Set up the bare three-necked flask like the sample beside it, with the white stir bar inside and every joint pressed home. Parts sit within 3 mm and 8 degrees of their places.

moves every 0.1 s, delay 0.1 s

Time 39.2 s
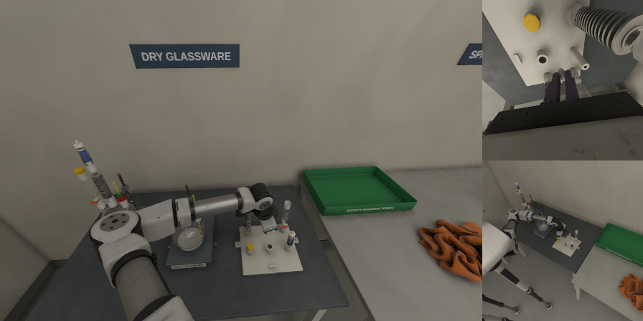C535 R525657363520596521479484596011e432590310

R478467487497515512500e499471497
R475470486497514513500
R473472486498514513500
R472475487499514513500
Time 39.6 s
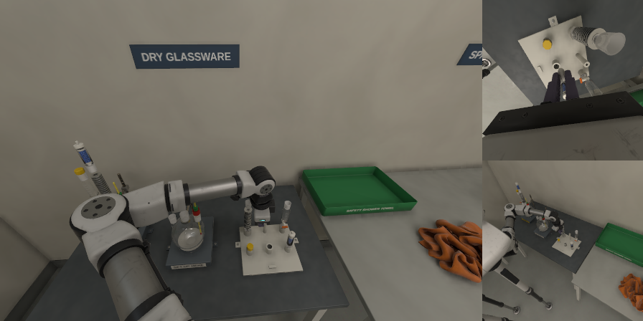C535 R516643358506599513503486599011e431577309

R470477487499514513500
R468479488500514513500
R467481488501514513500
R466483489502514513500
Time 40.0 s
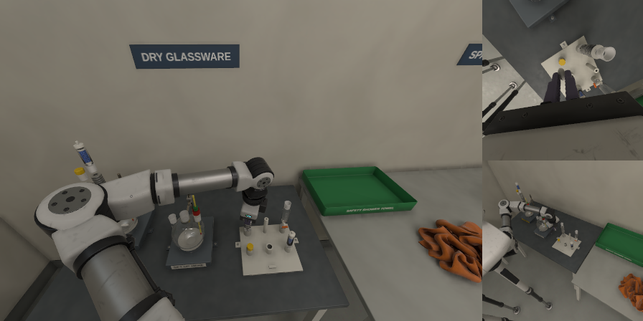C535 R503632352490599514526490596011e428565303

R464486490502513513500
R462488492503513513500
R461490494504514513500
R460492495505514513500e485496468
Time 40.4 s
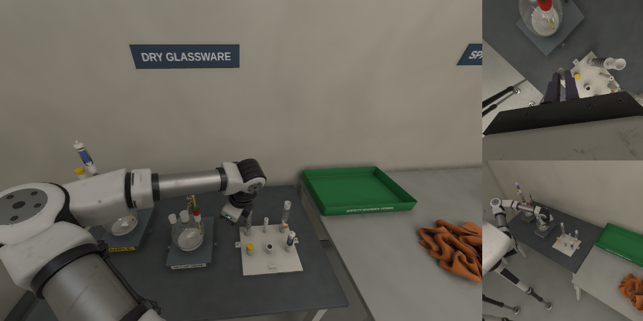C535 R488626348475594521546493588011e424557292

R459494497505514512500e480511466
R458497501506513512500e480513464
R456499506507513511500
R456501512508514511500
